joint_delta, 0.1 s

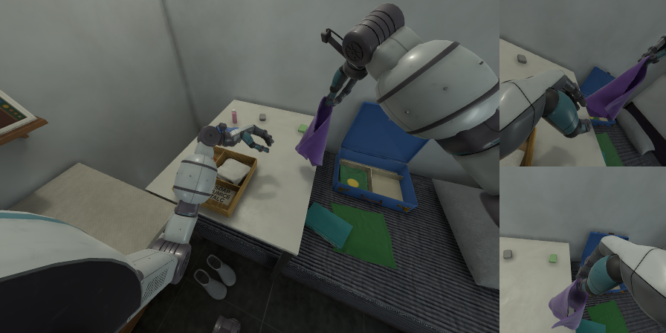R joints 94 26 -59 98 40 -98 84, 825 -29 395, 12 23 -97, 90 -44 1, 0, tips 20 46 154, 29 62 155, 5 60 154. L joints 34 12 9 103 68 -72 24, 714 164 202, 1 -92 -39, -100 -1 -2, 32, tips 22 -32 153, 30 -84 155, 6 -84 154. Torso joints 503. Base. Head 22 49. Camera 173 29 689, 61 25 -75, 37 -93 0

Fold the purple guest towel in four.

Rt505533487i499479490m501492496 L486500482498511559564501t500500500i500500500m500500500
